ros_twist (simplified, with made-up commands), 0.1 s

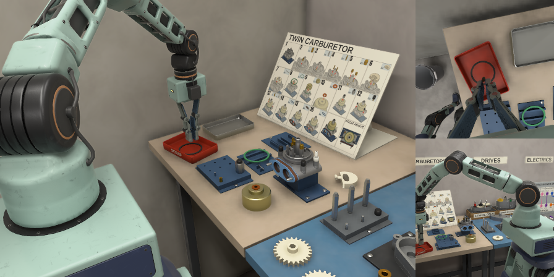R 488 -416 63, 2 1 -100, 9 -100 -1, 7. Base. Camera -539 -2 610, 81 -37 -46, -45 -89 -9

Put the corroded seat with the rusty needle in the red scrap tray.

twist: {linear: {x: 0.035, y: 0.007, z: -0.086}, angular: {x: 0.00, y: 0.00, z: 0.00}}
gripper: {position: 0.006}
cmd_vel: {linear: {x: 0.000, y: 0.000}, angular: {z: 0.00}}
